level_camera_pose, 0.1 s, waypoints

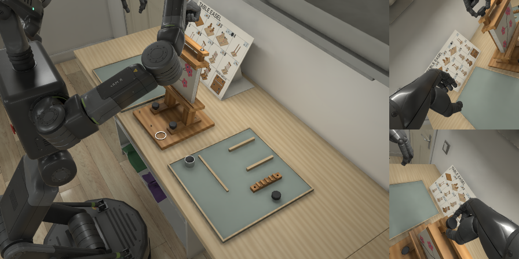R -47 654 1202, -14 99 -4, 44 10 89, 16, tips 16 25 125, 15 69 126, 7 45 70, -10 42 61, -22 41 57. L -257 696 1433, 0 100 0, -100 0 -3, 37, tips 15 -21 124, 21 -73 125, 4 -73 125, -12 -73 122, -27 -75 109. Base. Camera 1887, 0 70 71, 100 0 0
R488663550486599496544510589016t500500500i500500500m500500500r500500500l500500500 L436674608500600500400500497037t500500500i500500500m500500500r500500500l500500500 B500500500

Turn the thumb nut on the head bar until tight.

R488664551486599495544511589021t493497499i507503499m500500499 Li500501500
